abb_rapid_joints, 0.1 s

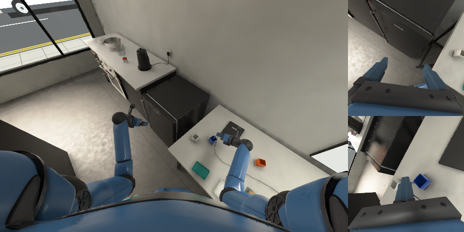R joints 30 3 87 45 -69 150, 547 -312 167, 65 39 -65, 4 -87 -49, 0. L joints 15 7 110 18 -88 148, 562 274 274, 51 -17 -84, -35 -94 -2, 94. Torso joints 845. Base. Camera 104 4 963, 60 4 -80, 6 -100 0
T_ROB_R: MoveAbsJ [29.8,2.7,87.5,45.4,-68.6,150.0], vmax, fine, tool0;
T_ROB_R: g_MoveTo 0.0;
T_ROB_L: MoveAbsJ [14.8,6.8,109.7,17.5,-88.3,148.3], vmax, fine, tool0;
T_ROB_L: g_MoveTo 94.0;
Set_torso [845.0];
Set_base [0.0,0.0,0.0];

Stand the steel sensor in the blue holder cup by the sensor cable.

T_ROB_R: MoveAbsJ [30.3,3.9,84.0,46.2,-67.3,147.9], vmax, fine, tool0;
Set_base [0.1,-0.1,0.0];
